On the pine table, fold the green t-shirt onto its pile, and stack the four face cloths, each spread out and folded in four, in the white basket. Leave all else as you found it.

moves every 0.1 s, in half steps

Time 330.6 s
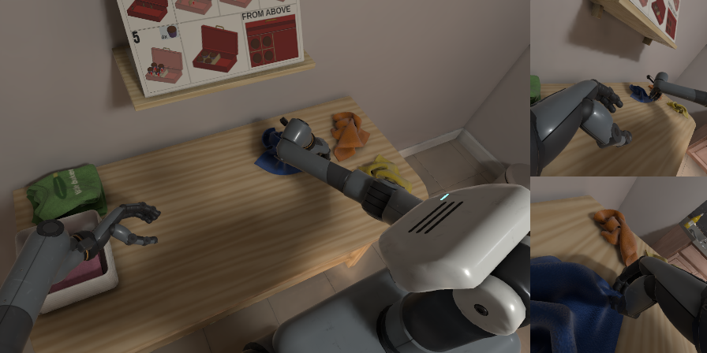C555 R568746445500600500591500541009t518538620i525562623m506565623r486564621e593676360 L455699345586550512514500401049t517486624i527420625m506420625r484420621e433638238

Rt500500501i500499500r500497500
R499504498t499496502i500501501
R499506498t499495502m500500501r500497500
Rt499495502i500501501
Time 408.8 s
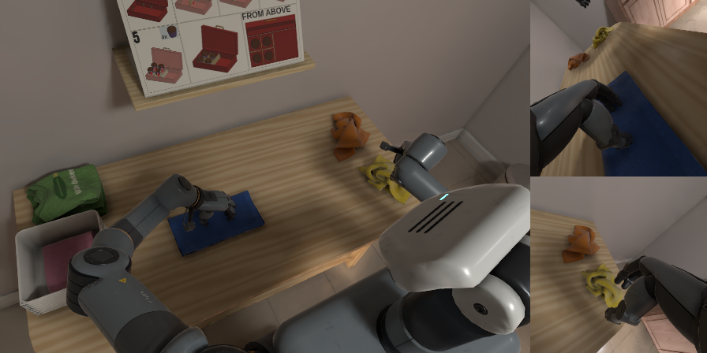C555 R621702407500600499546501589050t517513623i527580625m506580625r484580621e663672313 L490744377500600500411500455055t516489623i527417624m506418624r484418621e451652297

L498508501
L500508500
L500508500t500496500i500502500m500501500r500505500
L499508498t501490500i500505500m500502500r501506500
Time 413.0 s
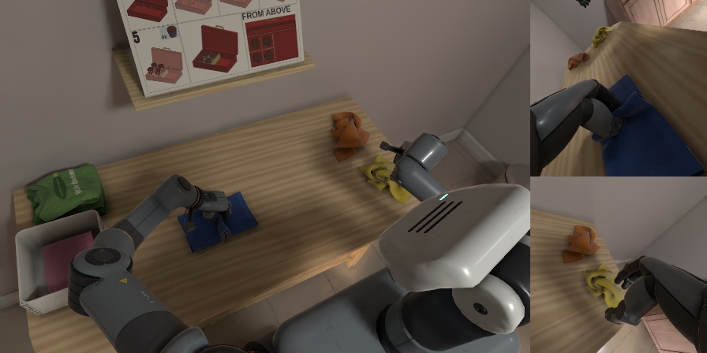C555 R621702407500600499546501589050t517513623i527580625m506580625r484580621e663672313 L490745378500600500411500455004t518458621i525438624m506437624r486442621e451652297

L499480498
L500476500
L502474499
L500474500
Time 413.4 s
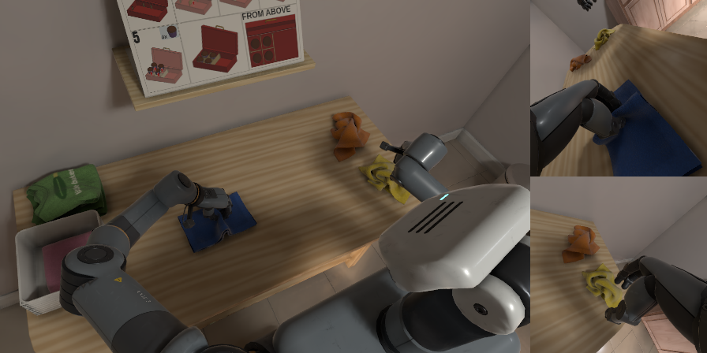C555 R621702407500600499546501589050t517513623i527580625m506580625r484580621e663672313 L490740377500600500411500455004t518458621i525438624m506437624r486442621e449649296

L500474500
L500474500
L500474500
L500472500
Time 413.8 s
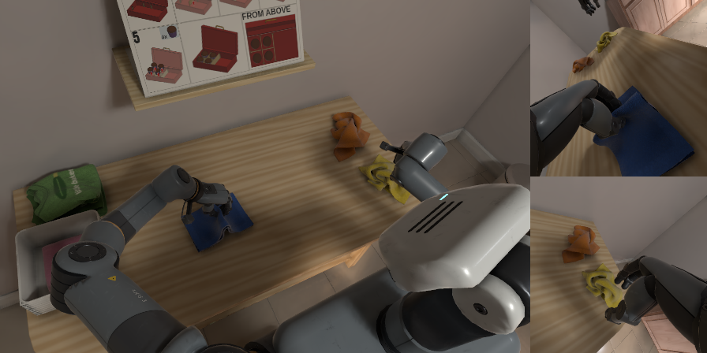C555 R621702407500600499546501589050t517513623i527580625m506580625r484580621e663672313 L490734378500600500411500455003t518458621i525438624m506437624r486442621e447645296

L499470498500498500500
L496470498
L496468498500498500500
L496466498
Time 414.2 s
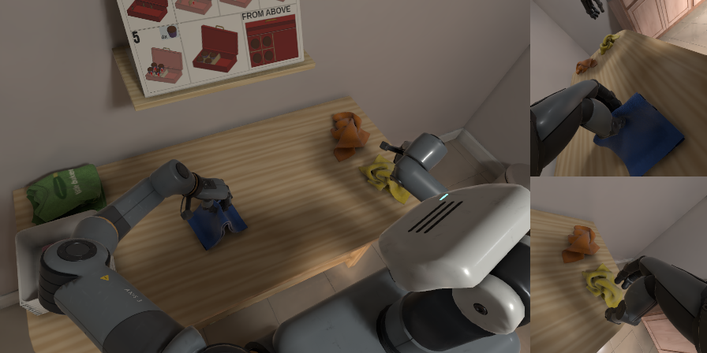C555 R621702407500600499546501589050t517513623i527580625m506580625r484580621e663672313 L489728377500600500411500454004t518458621i525438624m506437624r486442621e445640295

L496466498498496501500
L496464498
L496464498500496500500
L495464498
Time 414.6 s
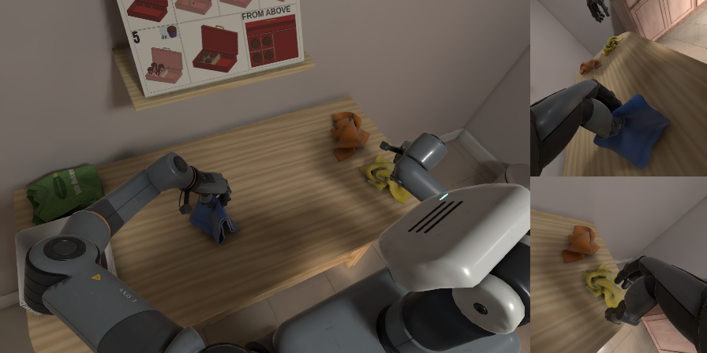C555 R621702407500600499546501589050t517513623i527580625m506580625r484580621e663672313 L489720377499600500413499451003t518458621i525438624m506437624r486442621e443635293

L494466497500496500500
L493468495500494500500
L490468494499492498500
L486466492499492498500
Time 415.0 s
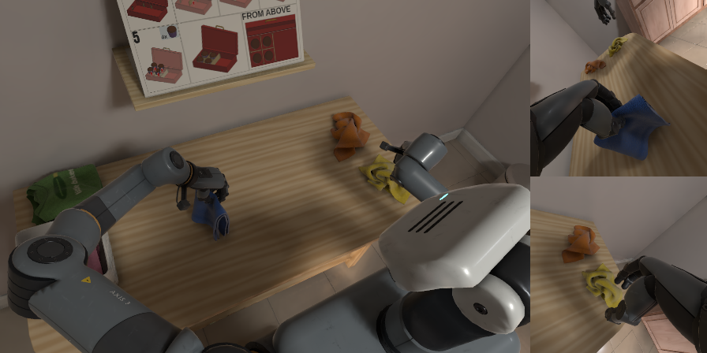C555 R621702407500600499546501589050t517513623i527580625m506580625r484580621e663672313 L487713376500600500415500448003t517458621i525438624m506437624r486442621e441630290

L481466490500488500500
L473466485500484500500
L468464484500482500500
L464464481500480500500t504473486
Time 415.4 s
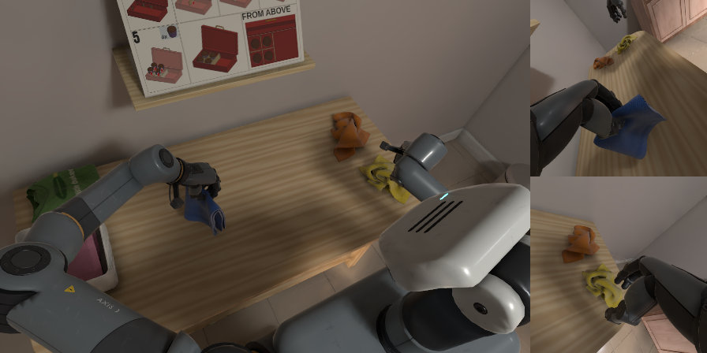C555 R621702407500600499546501589050t517513623i527580625m506580625r484580621e663672313 L482705373500600500421500439003t517458621i525438624m506437624r486442621e437624284

L460466479500478500500m500511496
L457466476500476500500
L454468476498474501500r500501500
L454470476498474501500
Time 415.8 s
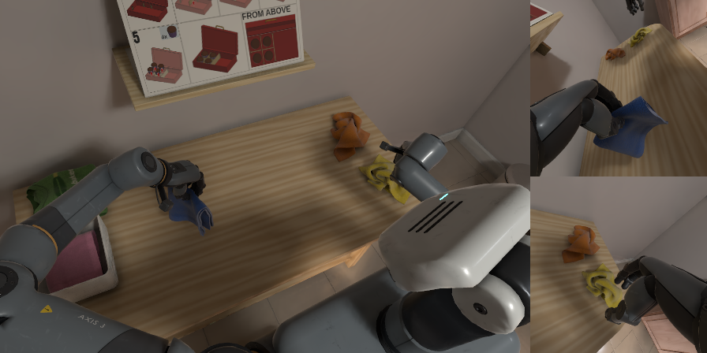C555 R621702407500600499546501589050t517513623i527580625m506580625r484580621e663672313 L472698368500600500433500425003t516458621i525438624m506437624r486442621e435617274

L453474474500474500500
L453474474500474500500
L453478474500476500500
L452482476500476500500
